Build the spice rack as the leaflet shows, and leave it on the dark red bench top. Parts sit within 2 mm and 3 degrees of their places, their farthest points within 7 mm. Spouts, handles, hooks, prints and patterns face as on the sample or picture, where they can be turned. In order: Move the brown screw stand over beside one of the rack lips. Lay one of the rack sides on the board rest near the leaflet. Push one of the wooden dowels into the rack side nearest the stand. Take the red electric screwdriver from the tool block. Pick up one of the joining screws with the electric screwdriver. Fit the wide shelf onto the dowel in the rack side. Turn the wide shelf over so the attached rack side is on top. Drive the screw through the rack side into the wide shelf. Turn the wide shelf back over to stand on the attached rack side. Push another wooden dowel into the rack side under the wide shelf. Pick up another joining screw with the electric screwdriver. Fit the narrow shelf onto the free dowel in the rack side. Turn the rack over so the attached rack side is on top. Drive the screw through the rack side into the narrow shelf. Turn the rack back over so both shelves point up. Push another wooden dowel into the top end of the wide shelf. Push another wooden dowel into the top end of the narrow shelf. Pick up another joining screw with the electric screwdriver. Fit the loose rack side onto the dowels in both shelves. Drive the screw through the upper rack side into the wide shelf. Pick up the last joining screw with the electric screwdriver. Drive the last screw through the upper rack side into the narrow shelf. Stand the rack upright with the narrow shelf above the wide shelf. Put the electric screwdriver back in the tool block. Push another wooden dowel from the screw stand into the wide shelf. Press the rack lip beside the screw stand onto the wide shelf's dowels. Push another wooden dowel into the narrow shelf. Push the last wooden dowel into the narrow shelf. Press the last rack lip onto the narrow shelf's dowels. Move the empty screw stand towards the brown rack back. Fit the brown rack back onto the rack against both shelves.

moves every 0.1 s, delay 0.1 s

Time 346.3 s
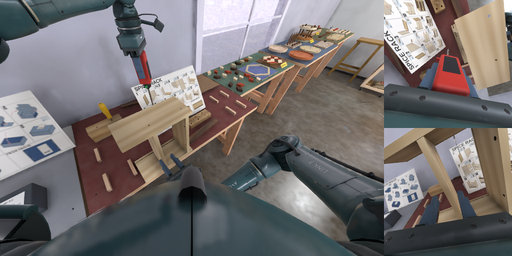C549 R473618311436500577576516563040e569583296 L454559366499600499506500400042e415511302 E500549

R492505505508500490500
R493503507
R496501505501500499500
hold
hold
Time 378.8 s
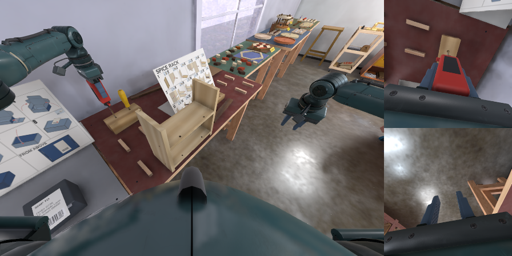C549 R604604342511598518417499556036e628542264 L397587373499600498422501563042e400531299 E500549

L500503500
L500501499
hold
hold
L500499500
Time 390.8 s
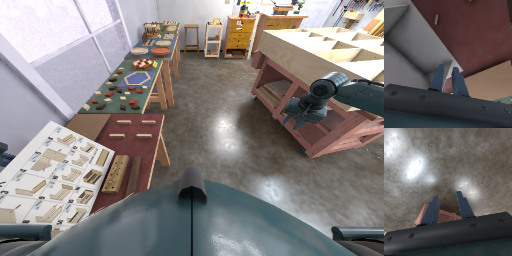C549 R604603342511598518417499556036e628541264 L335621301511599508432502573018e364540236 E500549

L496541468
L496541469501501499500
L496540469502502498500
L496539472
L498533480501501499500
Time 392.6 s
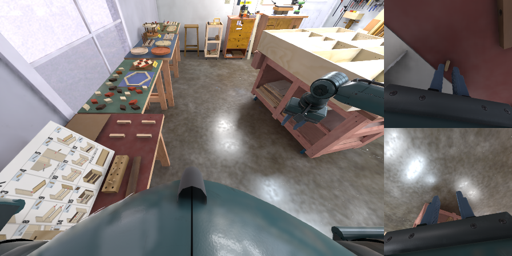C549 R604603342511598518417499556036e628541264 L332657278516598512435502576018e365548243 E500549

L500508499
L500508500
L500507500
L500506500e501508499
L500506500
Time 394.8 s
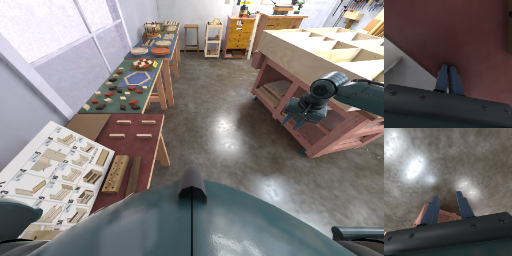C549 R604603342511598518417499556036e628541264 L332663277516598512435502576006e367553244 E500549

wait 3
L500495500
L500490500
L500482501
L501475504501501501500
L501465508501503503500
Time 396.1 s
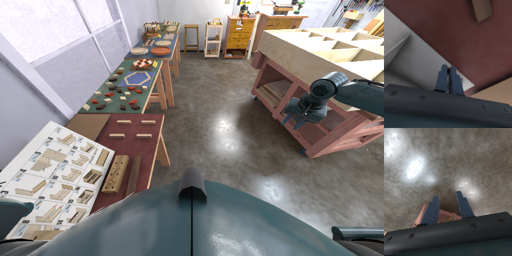C549 R604603342511598518417499556036e628541264 L334630287507599515444492582006e365532228 E500549

L504450519503506506500
L504450519503506506500
L504451519502506506500
L504452519502507506500
L507454520503507507500
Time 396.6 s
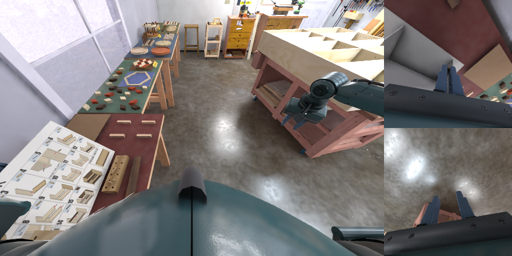C549 R604603342511598518417499556036e628541264 L336606296498598519454482587006e366526222 E500549

L512459521504509509500
L522469523505512513500
L532479526506515516500
L539485527507517518500
L542487527507518519500
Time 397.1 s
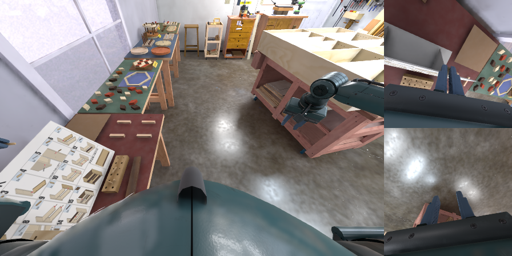C549 R604603342511598518417499556036e628541264 L349588310478592531484465592006e368522219 E500549

L544488528507518520500
L544488528507518520500e495513514
L544487529507519521500
L543486529507518521500
L545487529507518520500
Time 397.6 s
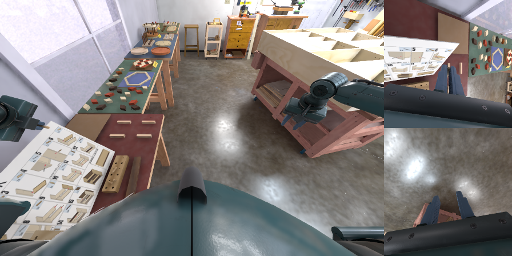C549 R604604342511598518417499556036e628541264 L373581326460575553531456585006e365529228 E500549

L545486529508519520500
L545486528508519521500
L546486528507518521500
L547486528507518520500
L547485528508519520500
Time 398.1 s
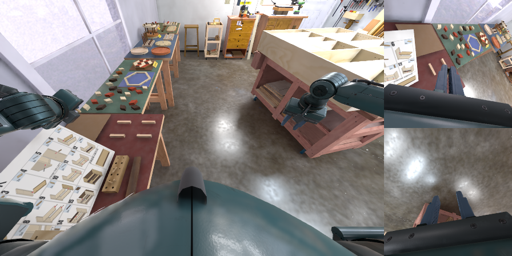C549 R604604342512598518417499556036e628541264 L396574339458553574568464564006e365543244 E500549

L548486528508519521500
L548486527507518520500
L548486527507518520500
L546487525507517519500
L536490519506514515500
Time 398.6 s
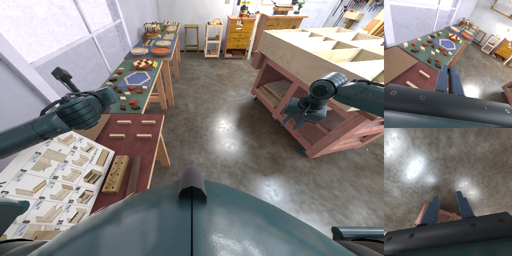C549 R604604342511598518417499556036e628541264 L422567354471529591594489533006e373559263 E500549

L525493513504510510500
L512496507502505505500
hold
hold
hold
hold
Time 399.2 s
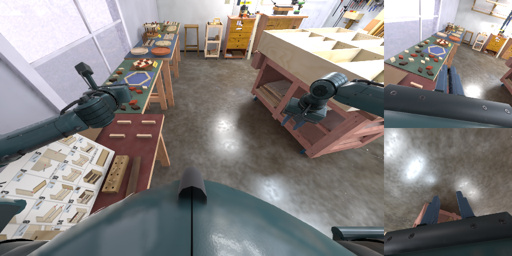C549 R604604342511598518417499556036e628541264 L431564359480521596598500521006e377562270 E500549

hold
B499499503
B499498508
B499496515
B498495521
B498494527
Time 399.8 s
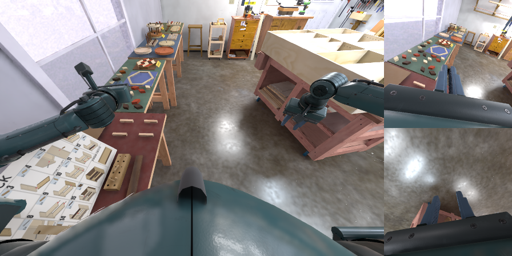C549 R604604342511598518417499556036e628541264 L431564359479521596598500521006e377562269 E500549

B497492533
B497491538
B496490543
B496488549
B496487554
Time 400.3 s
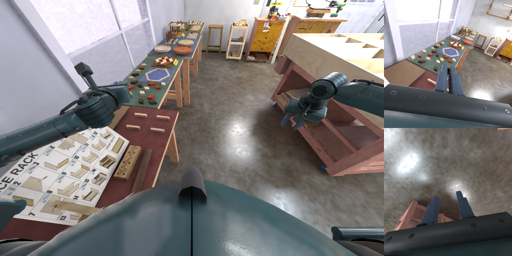C549 R604604342511598518417499556036e628541262 L431564359479521596598500521006e377562272 E500549

B496486559
B495485562
B494483566
B494483570
B495482574
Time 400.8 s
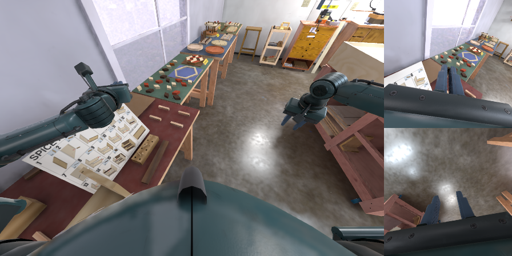C549 R604604342511598518417500556036e628541261 L431564359480521596598500521006e378562273 E500549

B495481578
B494480580
B494480581
B494480582
B494480584
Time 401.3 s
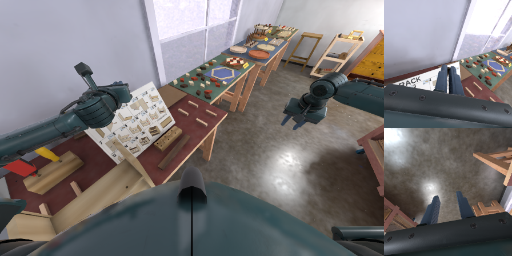C549 R604604342511598518417499556036e628541264 L431564359480521596598500521006e377562270 E500549

B494479586
B494479586
B494479586
B494479586
B494480584
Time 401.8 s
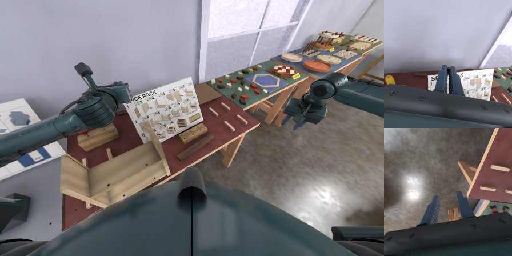C549 R604604342511598518417499556036e628541260 L431564359480521596598500521006e378562274 E500549

B494480583
B494480582
B494481579
B494482577
B494482574
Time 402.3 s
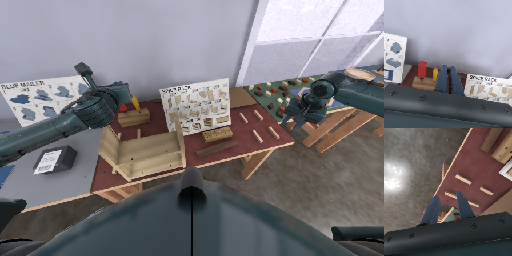C549 R604604342511598518417500556036e628541264 L431564359480521596598500521006e377562270 E500549

B494482570
B495484566
B495485562
B496486557
B496487554
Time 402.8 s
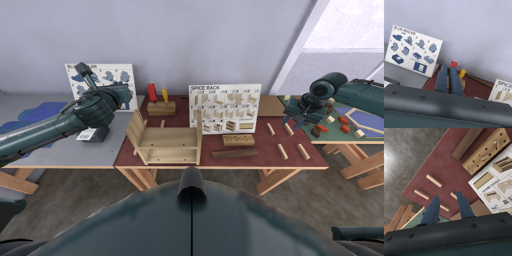C549 R604604342512598518417500556036e628541261 L431564359480521596598500521006e377562272 E500549

B496489549
B496490543
B497491537
B497492532
B498494526
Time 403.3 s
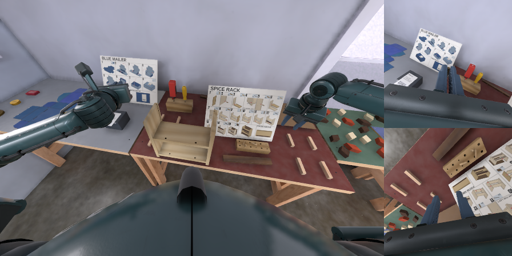C549 R604604342512598518417500556036e628541263 L431564359480521596598500521006e377562271 E500549

B498495520
B499497514
B499498508
hold
hold
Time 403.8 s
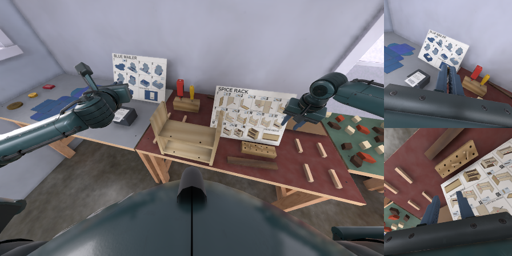C549 R604604342511598518417500556036e628541264 L431564359479521596598500521006e377562270 E500549

hold
hold
L505507495500502500500
L511514488500504500500
L517524479500506500500
L523532473500508500500
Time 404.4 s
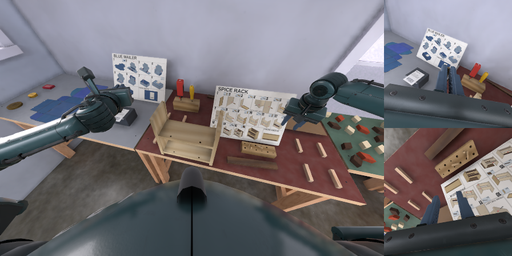C549 R604604342511598518417499556036e628541264 L433567357482521596598500518006e377563268 E500549

L526536470500509500500
L527537469500509500500
L528537470500509500500
L528537470500510500500
L527537469500510500500
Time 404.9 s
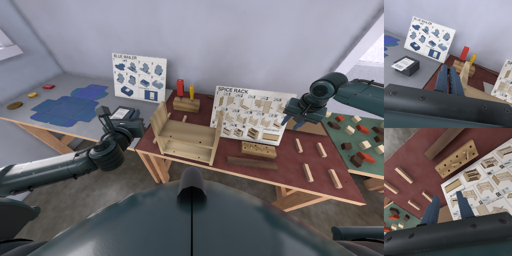C549 R604604342511598518417499556036e628541264 L448588339499521598600500500006e378573260 E500549

L527537468500510500500
L527537470500509500500
L527538473500509500500
L526538484500508500500e512518499
L524540497499506500500
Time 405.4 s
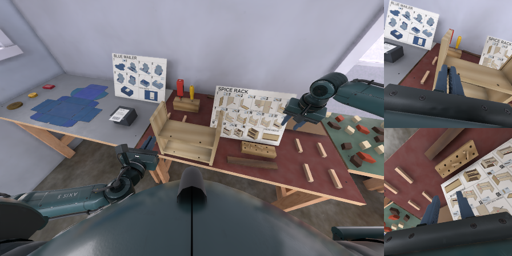C549 R604604342511598518417499556036e628541264 L461606324515520597599501484006e381581255 E500549

L523541511499504500500
L521542521
L521543525500502500500
L520542525
L518540522500501500500
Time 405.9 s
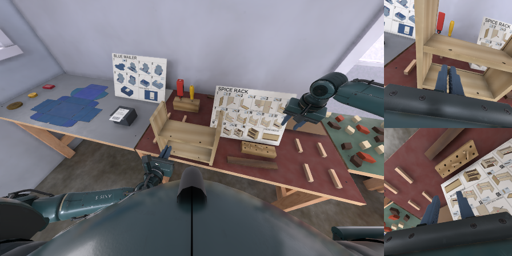C549 R604604342511598518417499556036e628541264 L474628330522520595597500477006e393593260 E500549

L515536519500501500500e525512512
L509528512
L504519505
L501510501
hold
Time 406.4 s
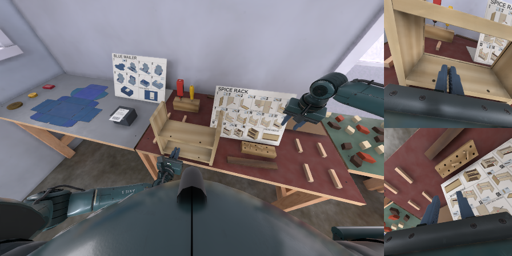C549 R604604342511598518417499556036e628541264 L481646338524520595597500476006e405599264 E500549

hold
hold
L497501500
L494502501
L491502502499501501500
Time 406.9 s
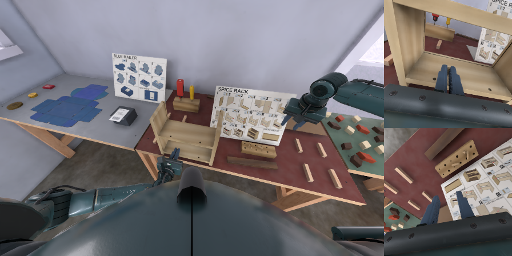C549 R604604342511598518417499556036e628541264 L480647338524520595597500476006e405600264 E500549

L489502503
L489503503
L491504503
L495504502
L497505501
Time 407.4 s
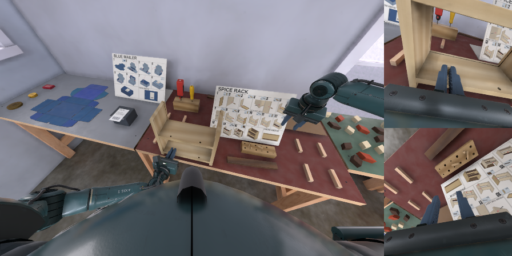C549 R604604342511598518417499556036e628541264 L475648340524521595597501475006e402598264 E500549

L499506500
L500506500
L500505500
L500505500
L500505500
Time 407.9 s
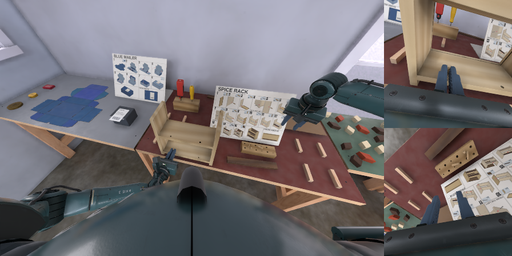C549 R604604342511598518417499556036e628541264 L474650340524520595597501475006e403599264 E500549

hold
hold
L500506500
L500508500
L500509500
L500511500
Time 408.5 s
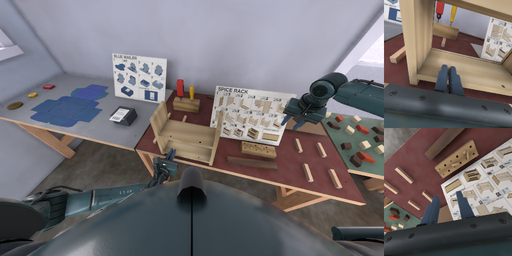C549 R604604342511598518417499556036e628541264 L475651340524520595597501475006e403599264 E500549

L500511500
hold
L499510500
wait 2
L500507500498500500500
L500505500499500500500
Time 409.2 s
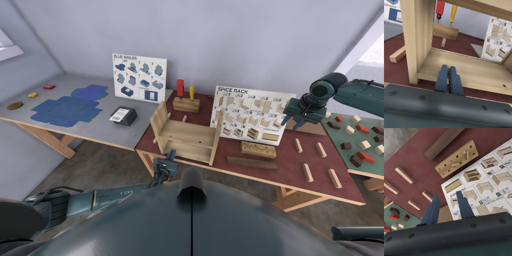C549 R604604342511598518417499556036e628541264 L474652340524519595597501475006e404599264 E500549

L500503500
L499501501500500500514
L500500501
hold
L500499500
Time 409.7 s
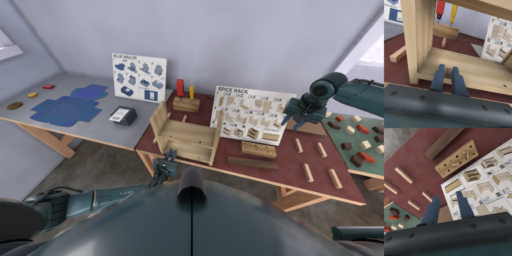C549 R604604342511598518417499556036e628541264 L474652340524519595597501475020e404599263 E500549

hold
L500496500
L500491500
L500483500
L500477500
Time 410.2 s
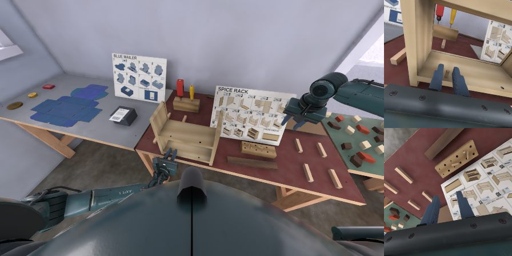C549 R604604342511598518417499556036e628541264 L474649340524519595597501475020e403599263 E500549

L500477500
L500482500
L500490500
hold
hold
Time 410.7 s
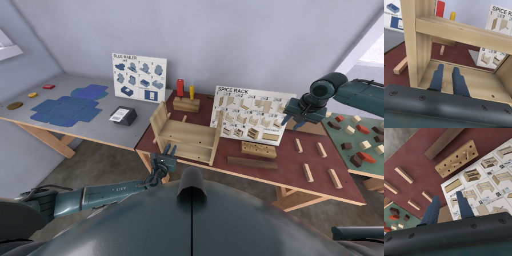C549 R604604342511598518417499556036e628541264 L474640340524519595597501475020e399596263 E500549

hold
B498499503
B491497512
B482494526
B473491540
B465488551
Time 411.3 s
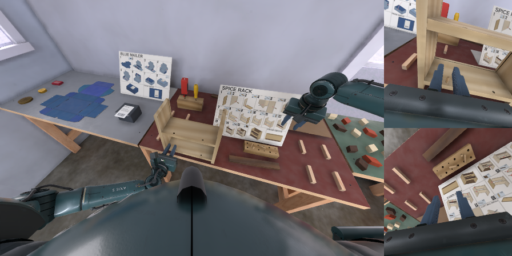C549 R604604342511598518417499556036e628541263 L474640340524519595597501475020e399596266 E500549

B459485560
B454483568
B451482573
B449481576
B450481574
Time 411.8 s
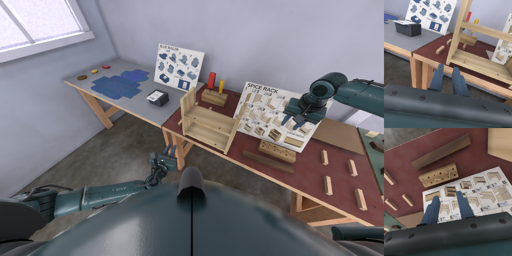C549 R604604342512598518417500556036e628541264 L474640340524519595597501475020e399596263 E500549

B452482571
B456483565
B462486557
B469489546
B477492535
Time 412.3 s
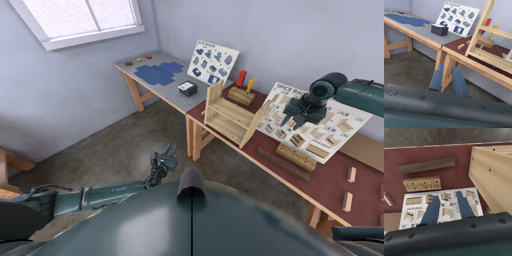C549 R604604342512598518417499556036e628541264 L474640340524519595597501475020e399596267 E500549

B485495521
B494498508
hold
hold
hold
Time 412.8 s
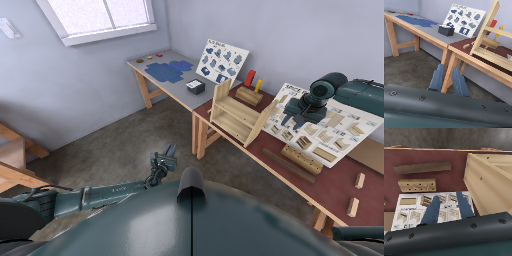C549 R604604342511598518417499556036e628541264 L474640340524519595597501475020e399596263 E500549

hold
hold
hold
R502502500500495498483
R504505499499490496500
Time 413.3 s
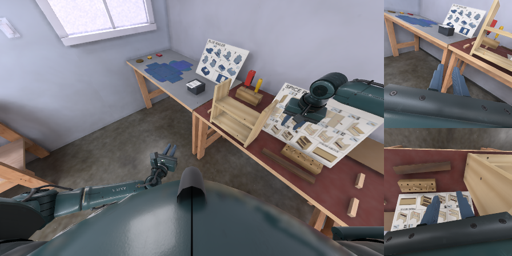C549 R604604342512598518417500555036e628541264 L474640340524519595597501475020e399596263 E500549

R508509499498484493500
R510512499498478491500
R511513499498474490500
R512513499498474490500
R512512499498474490500
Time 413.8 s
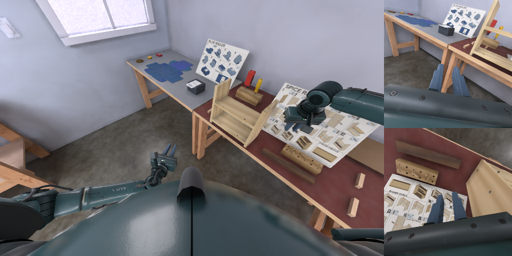C549 R609609342519596521403515521019e628542263 L474640340524519595597501475020e399596263 E500549

R511513500498474490500
R510512500498474490500
R511512499497474489500
R511513499496475488500
R511513499496475488500
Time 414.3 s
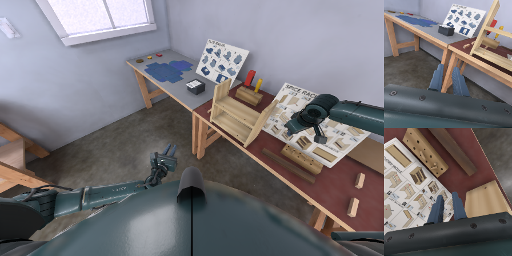C549 R615616341526593527410534473019e629544260 L474640340524519595597501475020e399596263 E500549

R511513499495475488500e500500500
R511513499494476487500e500500500
R511512500494476487500e499500503
R511512499494476487500
R512511500494476487500
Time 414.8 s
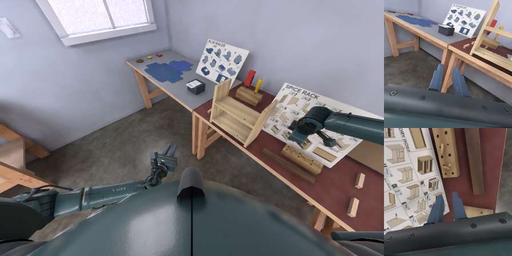C549 R621623341534588532441547434019e629544260 L474640340524519595597501475020e399596263 E500549

R512513499494477487500
R511513499494477486500
R510513499493476486500
R510512499492477486500
R511512499491478485500
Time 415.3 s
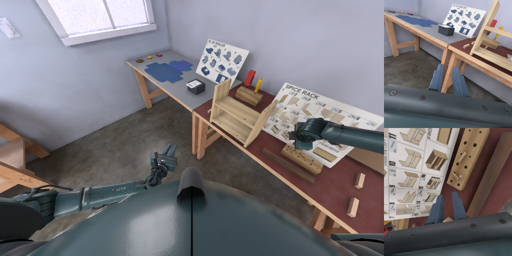C549 R627630341541583538489546412019e629545260 L474640340524519595597501475020e399596263 E500549

R512512499491479484500
R511512499491479484500
R511512499490479484500
R511512499490480484500
R511512499490480484500e497501507
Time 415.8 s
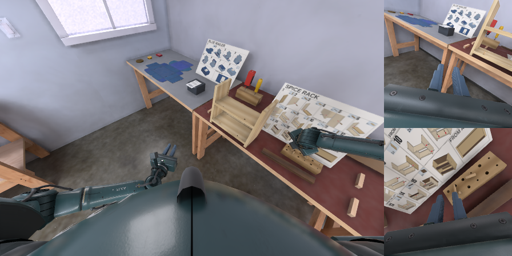C549 R633636340549577542536526410019e628547262 L474640340524519595597501475020e399596263 E500549

R510513499491480485500
R508514500492482488500
R507517499494487491500
R504517500497493494500
R501515500
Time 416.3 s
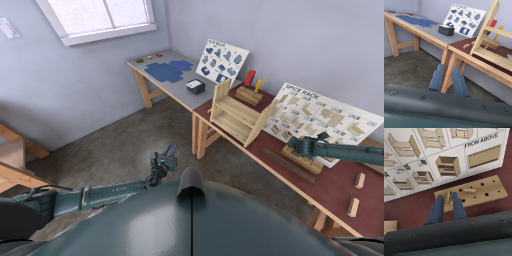C549 R638644340552571547565502424019e626550266 L474640340524519595597501475020e399596263 E500549

R499509500
R500503500500500500500
hold
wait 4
R500500501
hold
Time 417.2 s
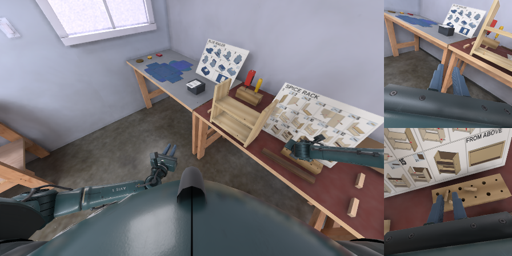C549 R638648340553571547566501425019e625552268 L474640340524519595597501475020e399596263 E500549

hold
hold
R500502500
R501504499
R501506499
R501508499
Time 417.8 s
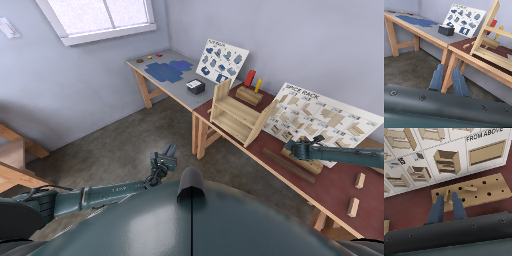C549 R638649340553571547566501425019e625552268 L474640340524519595597501475020e399596263 E500549

R501509500
R500509500
R500507500
R500504500
hold
